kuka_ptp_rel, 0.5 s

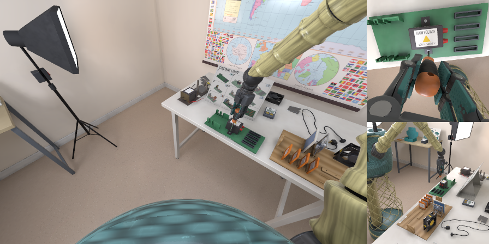R joints 143 19 0 108 -23 -35 75, 703 -347 197, 0 3 -100, -92 -38 -2, 31. Torso joints 801. Camera 130 -5 731, 70 -4 -72, -5 -100 0

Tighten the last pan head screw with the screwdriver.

PTP_REL {A1 0.38, A2 -1.03, A3 -1.18, A4 0.15, A5 3.04, A6 0.70, A7 6.07}
GRIP(21.7)
SET_torso({t1 -0.8})
